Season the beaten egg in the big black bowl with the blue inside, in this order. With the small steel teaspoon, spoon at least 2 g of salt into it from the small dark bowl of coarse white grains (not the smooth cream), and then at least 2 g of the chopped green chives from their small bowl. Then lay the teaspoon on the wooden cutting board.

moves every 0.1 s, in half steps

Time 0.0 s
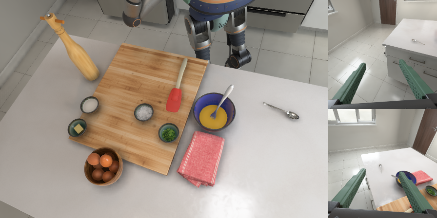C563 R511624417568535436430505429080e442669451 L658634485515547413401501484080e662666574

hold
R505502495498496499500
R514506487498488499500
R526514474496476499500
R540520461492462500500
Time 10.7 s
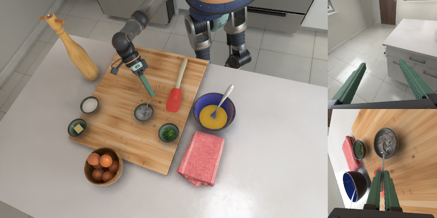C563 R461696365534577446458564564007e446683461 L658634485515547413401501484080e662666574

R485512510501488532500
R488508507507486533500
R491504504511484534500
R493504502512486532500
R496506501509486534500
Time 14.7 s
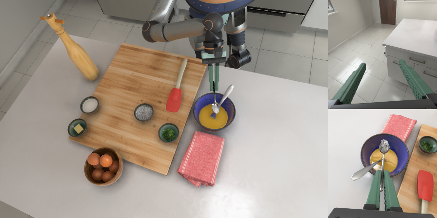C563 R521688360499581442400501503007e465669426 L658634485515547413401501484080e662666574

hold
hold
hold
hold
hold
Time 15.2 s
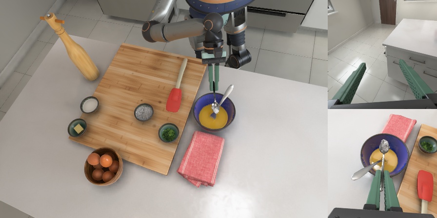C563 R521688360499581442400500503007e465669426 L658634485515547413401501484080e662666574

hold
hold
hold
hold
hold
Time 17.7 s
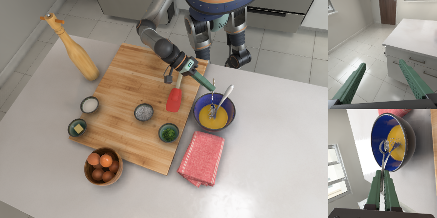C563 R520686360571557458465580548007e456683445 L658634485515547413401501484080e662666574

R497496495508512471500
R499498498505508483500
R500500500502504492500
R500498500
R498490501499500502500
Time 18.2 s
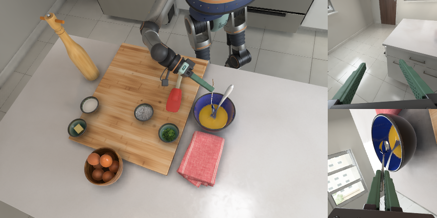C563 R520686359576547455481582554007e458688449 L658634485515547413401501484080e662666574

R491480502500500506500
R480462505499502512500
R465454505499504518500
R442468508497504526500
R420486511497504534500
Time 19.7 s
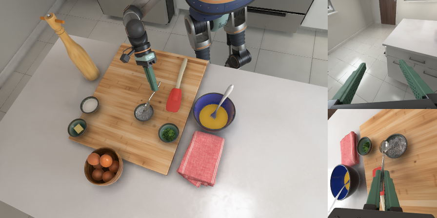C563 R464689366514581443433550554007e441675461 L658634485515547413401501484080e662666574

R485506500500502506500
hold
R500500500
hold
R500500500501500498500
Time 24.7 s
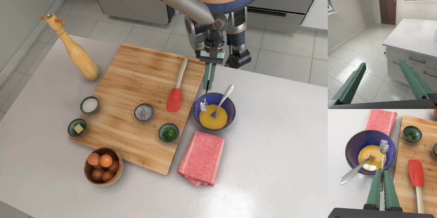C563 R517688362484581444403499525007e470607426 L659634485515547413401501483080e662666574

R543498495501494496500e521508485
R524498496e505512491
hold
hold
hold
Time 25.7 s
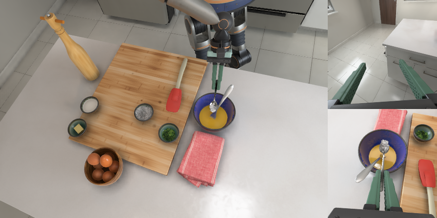C563 R523687361491583445403505523007e470609424 L658634485515547413401501484080e662666574

R504500495509506461500
R502498492511508453500
R502498492512508451500
R502498492512508449500
R502498492510510449500
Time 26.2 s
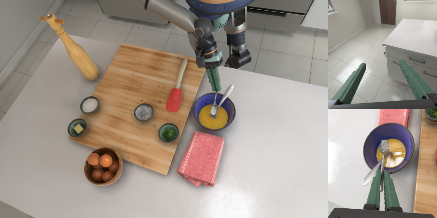C563 R524688359524585453415541532007e455619430 L659634485515547413401501484080e662666574

R502496494508516450500
R504492495505520452500
R504492495505520452500
R503494497507520452500
R501494496507522452500
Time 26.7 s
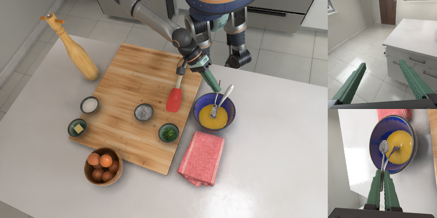C563 R524686358552570451448571547007e445630438 L658634485515547413401501484080e662666574

R501492496505522452500
R499494496504520455500e483522522
R499494496505516460500
R499494496504512470500
R497500497503508482500
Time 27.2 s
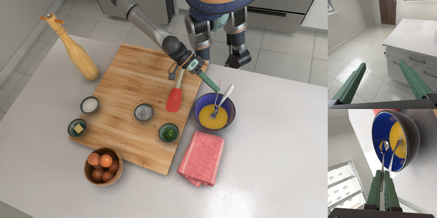C563 R524685356566549443487582556007e440636443 L658634485515547413401501484080e662666574

R500500500500504492500
R500498500
R498490499499500502500
R492480498500498506500
R483464495498496514500
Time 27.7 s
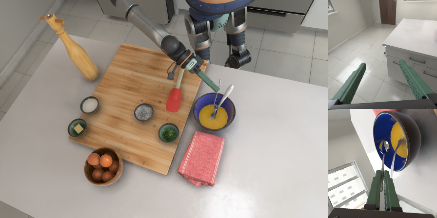C563 R523683356566548442490582557007e439637445 L658634485515547413401501484080e662666574

R470456489497494524500
R446468478496490536500
R423494470493488548500
R410516464493486554500
R405530463493486556500
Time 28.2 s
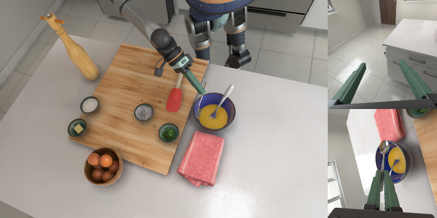C563 R507678350550567446456574551007e440634444 L658634485515547413401501484080e662666574

R406544463493486554500
R414556467494488550500
R428554474496492536500
R446544478
R469532483499504489500
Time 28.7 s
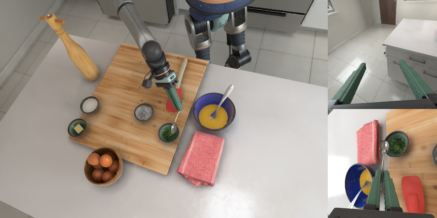C563 R485690343528580447428554543007e443631440 L659634485515547413401501484080e662666574

R485524487499512466500
R491518489500514456500
R493514490501512459500
R494510492500510469500
R497506495500508479500
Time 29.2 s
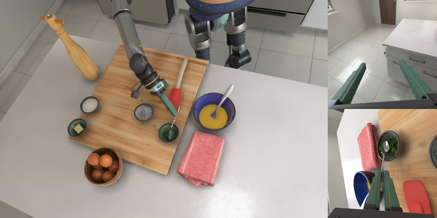C563 R482695340546568443453574549007e441636442 L658634485515547413401501484080e662666574

R499502498
hold
hold
hold
hold
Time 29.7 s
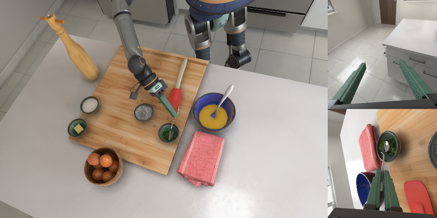C563 R482696339548566442457575550007e441636442 L658634485515547413401501484080e662666574

hold
hold
R502498501500504492500
R504494501502508484500
R506490502502514471500e495504511
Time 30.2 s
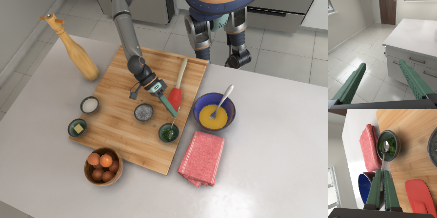C563 R483695340550563441463577551007e440637443 L658634485515547413401501484080e662666574

R512486501503520459500e494508515
R512484501503522453500e489514518
R508486500505522454500
R506494500503518466500
R504504501502512480500
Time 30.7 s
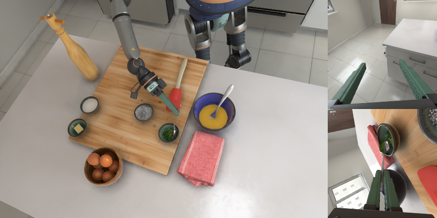C563 R485692340558544432504582557007e438640446 L658634485515547413401501484080e662666574

R501510502499502498500
R496512505497492512500
R492514508497486524500
R487514509498484531500
R483514508500484531500e504486495 Le502500501
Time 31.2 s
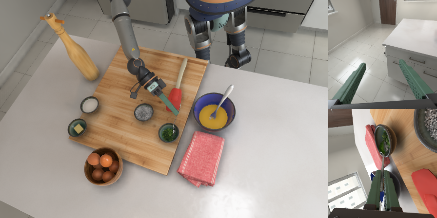C563 R484695341557550435490583554007e438640446 L658634485515547413401501484080e662666574

R481514507501484534500e505484491
R478510504502482536500e510474488
R480510505505484535500
R484508504505486533500
R487508503505486533500
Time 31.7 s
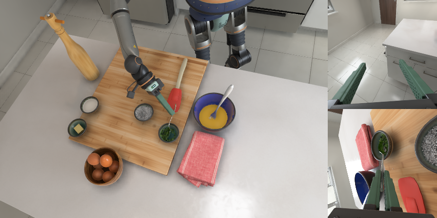C563 R479697343548568444457574552007e440633443 L659634485515547413401501484080e662666574

R489506501505484535500
R491506502507486535500
R493504502507486533500
R495504503507486533500e529466477
R495504503507486535500
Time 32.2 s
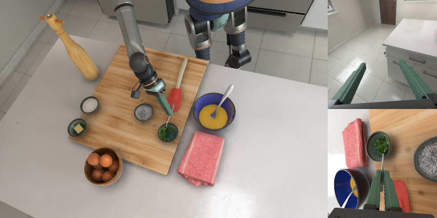C563 R477698343531584455429552548007e448622436 L659634485515547413401501484080e662666574

R497504503505488533500
R497504503505488533500
R498502501507488535500
R498502501507488535500
R498502501507488535500
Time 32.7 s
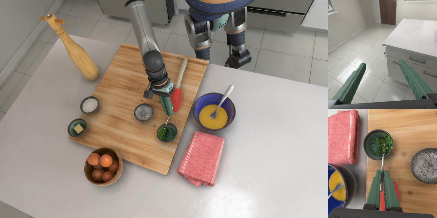C563 R476698344507592462412523541007e460612430 L659634485515547413401501483080e662666574

R497506503505490535500
R498506501502490536500
R498508501500490535500e553478482
R499508502497492532500e546486484
R502510501486496529500e546482490
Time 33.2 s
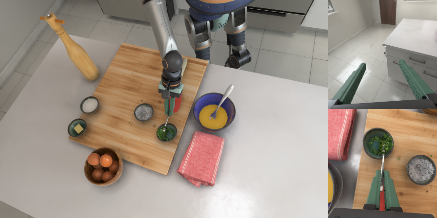C563 R476700344480591463406492533007e474605424 L659634485515547413401501484080e662666574

R508510500475498524500e545480494
R513502499471500515500e536480498
R513492499473500507500e520484502
R516478500479498500500e493488510
R526466503487498496500e472490519
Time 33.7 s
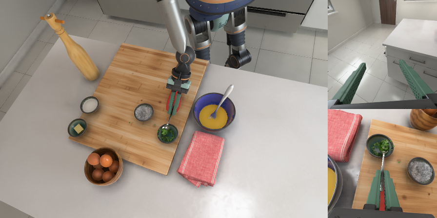C563 R479699344470577443407488533007e481601424 L659634485515547413401501484080e662666574

R537458508493498494500e463492521
R548454514499496496500e461494522
R555460520504494495500e464500517
R562468524504494495500e472506511
R572478526504494495500e481512501
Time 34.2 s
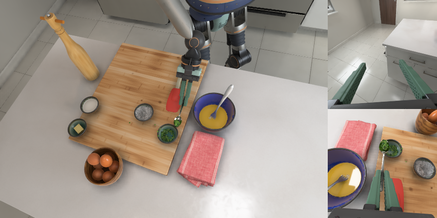C563 R492688348476577442405493530007e472600429 L658634485515547413401501484080e662666574

R577490528504494493500e490518493
R579496529504494493500e501516488
R579498530504494493500e510514486
R579498530506494493500e515512483
R575498527504494493500e521506485
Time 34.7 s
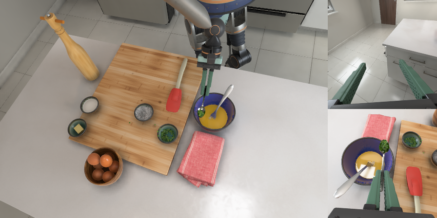C563 R514687356484581444403498525007e472604426 L658634485515547413401501484080e662666574

R559500521504494495500e518506488
R539500515e507512490
R517498507e500510494
hold
R500500500
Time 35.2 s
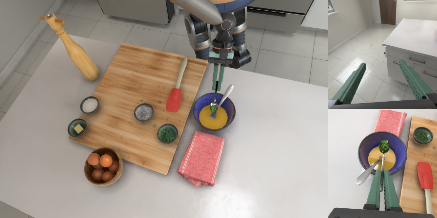C563 R523686360487582445403500522007e475605424 L658634485515547413401501484080e662666574

hold
hold
hold
R500500500500500492500
R502500499502502484500
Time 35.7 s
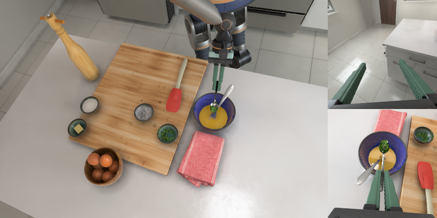C563 R523687359489583445403502522007e474606424 L659634485515547413401501484080e662666574

R502500501506504473500
R502498501508506463500
R502498501511508453500
R502498499512508449500
R503498497512508449500
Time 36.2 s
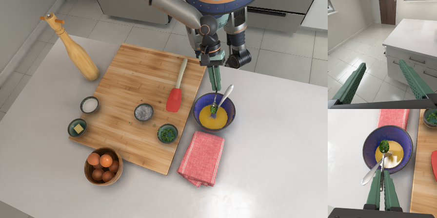C563 R524687359517586452411534530007e459614429 L658634485515547413401501484080e662666574

R501496498510510451500
R502496499508516450500
R503494497506520450500
R504494495505520452500
R504492495507520452500
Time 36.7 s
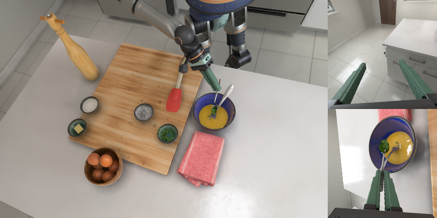C563 R524686359548574452441567544007e446627437 L658634485515547413401501484080e662666574

R502492494507520452500
R499492496505522452500
R499494498504520455500
R499494498505516460500
R499496496504512470500
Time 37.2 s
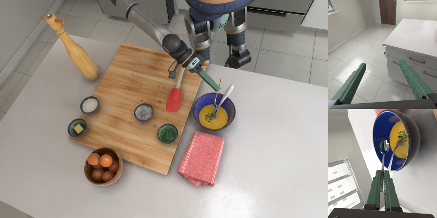C563 R524684357565552445482581555007e440637444 L658634485515547413401501484080e662666574

R499498496503508482500
R500500500500504492500
R500498500
R496490499499498502500
R490478497500496506500
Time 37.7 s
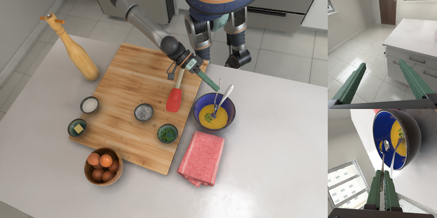C563 R523683357567547443491582556007e439638445 L658634485515547413401501484080e662666574

R481464495498494514500
R465456490493490523500
R439472481492484535500
R414496472491480545500
R401514468489476553500
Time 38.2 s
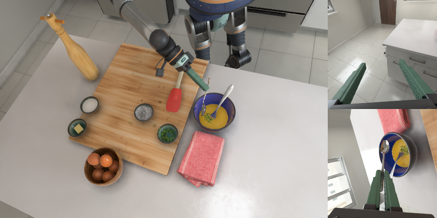C563 R510676353560561448463579550007e438638446 L658634485515547413401501484080e662666574

R397528467489476555500
R399544467489476553500
R403552468488478549500
R416552472492482537500
R438542476496490520500
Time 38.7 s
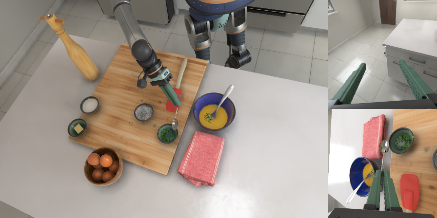C563 R484687345539579453424556531007e441633442 L658634485515547413401501484080e662666574

R466532482502500492500
R483524485506508471500
R491520487508514458500
R495516488508514458500e510502488
R496510491505510468500e509498490
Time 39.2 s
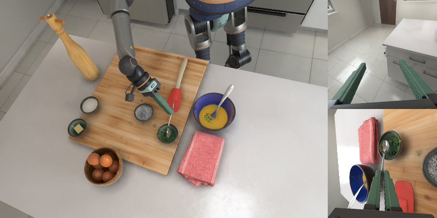C563 R478694342554570453441571539007e443634439 L658634485515547413401501484080e662666574

R498504493504508480500
R499504498503504490500
hold
hold
hold
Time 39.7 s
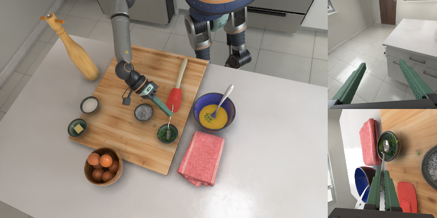C563 R478694341558566452449575542007e444634438 L658634485515547413401501484080e662666574

R506498502502502494500
R512498503506506487500
R515502504509508484500
R515506504506506485500
R510512501499500496500
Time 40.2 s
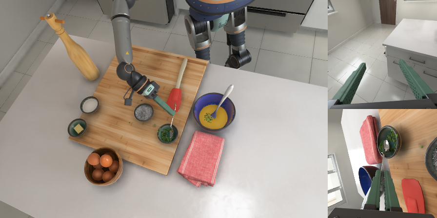C563 R481695341563561452459578547007e444635438 L658634485515547413401501484080e662666574

R502518499493498509500
R496514493490508512500
R492510492491520510500
R487506496497526510500
R487502503503526511500
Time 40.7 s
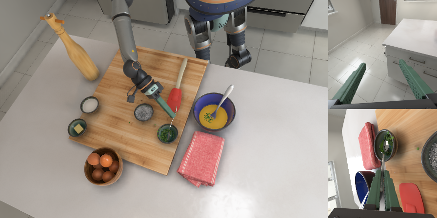C563 R479698340551563442458577547007e441636442 L658634485515547413401501484080e662666574

R490500506507514521500e498478506
R494500507511498528500e514458487
R492500506514490533500e524454475
R492504508513490535500e529454471
R494502507513488535500
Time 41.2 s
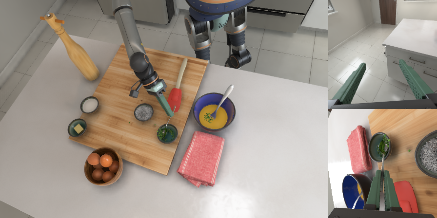C563 R477698342533579448440560554007e444627439 L658634485515547413401501484080e662666574

R496502505512488532500
R497504503510488532500
R497504503509488534500
R496502505511488534500
R497502503511488534500
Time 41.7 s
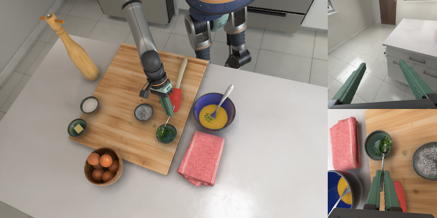C563 R476698343511591460420532550007e456615431 L658634485515547413401501483080e662666574

R498502501509488534500
R498502501509488534500
R498504501507490533500
R499508502503490534500
R501510502497492534500e548482484
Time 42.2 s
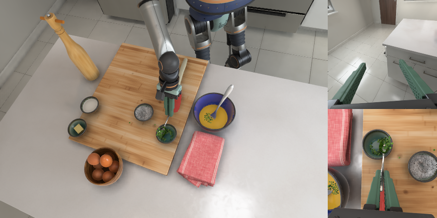C563 R476699343485593466410501543007e470609424 L659634485515547413401501483080e662666574

R503510503493494533500e543486487
R504510501486498529500e540486491
R509508498477500523500e540484492
R511498497473500513500e523484500
R513484497476500504500e500486508
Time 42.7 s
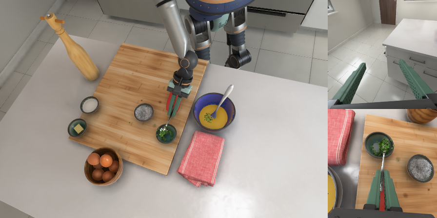C563 R478700343465580452410485542007e480605422 L659634485515547413401501484080e662666574

R522470502482498499500e481488515
R533460507490498497500e474488518
R544454512497500495500e472492517
R551456517502500494500e471498515
R559462521502498494500e477504508
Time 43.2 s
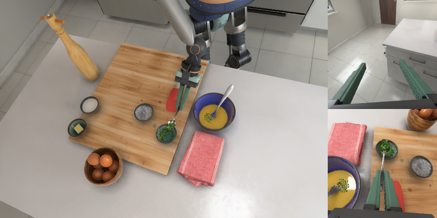C563 R488690345467577445410492542007e474602426 L659634485515547413401501484080e662666574

R564470522502498494500e483510501
R573482527504498495500e498512493
R579492529504498493500e508516488
R581498529504498493500e521508485
R581498531504498493500e533498486
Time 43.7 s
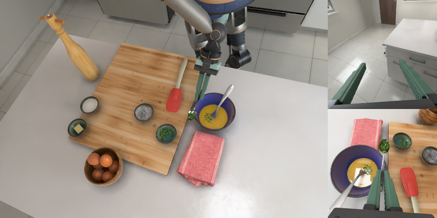C563 R508686353473581447409496541007e475605424 L658634485515547413401501484080e662666574

R581498529504498493500e532504484
R577500528504498495500e530508483
R557500520502498494500
R537500515
R519500507501500498500
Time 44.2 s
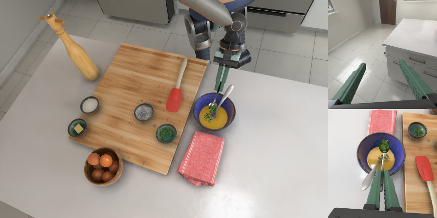C563 R526686359478583449408500539007e482605421 L658634485515547413401501484080e662666574

hold
hold
hold
hold
hold
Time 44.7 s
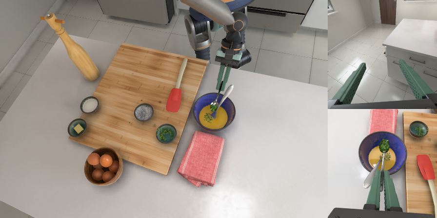C563 R527686359478583449408500539007e483605421 L658634485515547413401501484080e662666574

R500500500502498494500
R499498502502498484500
R498498501504496472500
R496500501507494460500
R493502502507492452500
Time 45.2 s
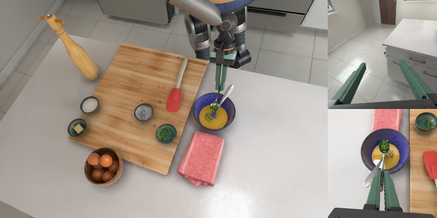C563 R526686359496587451408517537007e471608424 L659634485515547413401501484080e662666574

R491502502508494450500
R492500500508496448500
R494498498506500448500
R497498497506508450500
R503496497505516452500
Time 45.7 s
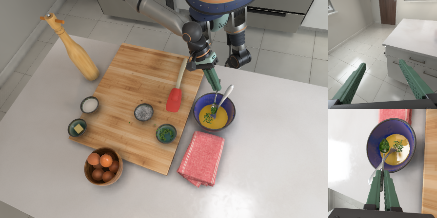C563 R524686359538581456426555538007e450623433 L658633485515547413401501484080e662666574

R504492495505520452500
R503492497505520452500
R501494496508522450500
R501494496507522452500
R499494496506520456500
